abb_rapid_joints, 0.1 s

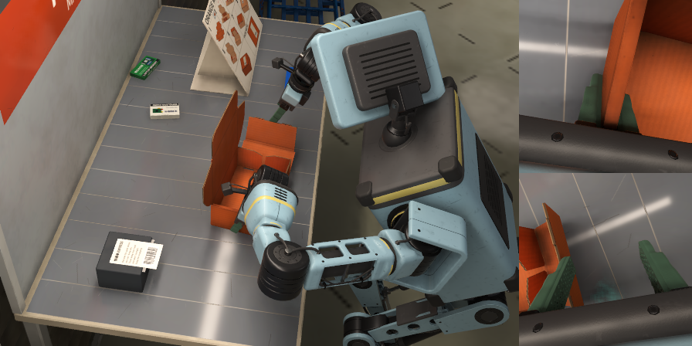R joints 151 59 -95 132 87 -90 80, 468 -250 927, 41 -7 -91, -14 -99 1, 71. L joints 139 35 -103 120 74 -75 82, 518 115 819, 38 -4 -92, -10 -99 1, 9. Torso joints 267. Base. Camera 338 1303 2213, 8 -71 -70, -98 -17 6
T_ROB_R: MoveAbsJ [150.7,58.6,-94.8,131.5,86.7,-90.3,80.2], vmax, fine, tool0;
T_ROB_R: g_MoveTo 71.3;
T_ROB_L: MoveAbsJ [138.6,35.3,-103.2,119.5,74.0,-75.3,81.5], vmax, fine, tool0;
T_ROB_L: g_MoveTo 9.1;
Set_torso [267.2];
Set_base [0.0,0.0,0.0];

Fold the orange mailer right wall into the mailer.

T_ROB_R: MoveAbsJ [151.6,50.4,-93.5,128.9,89.0,-91.3,85.5], vmax, fine, tool0;
T_ROB_R: g_MoveTo 71.6;
T_ROB_L: MoveAbsJ [137.9,35.5,-104.0,120.5,70.8,-74.6,83.7], vmax, fine, tool0;
T_ROB_L: g_MoveTo 6.4;
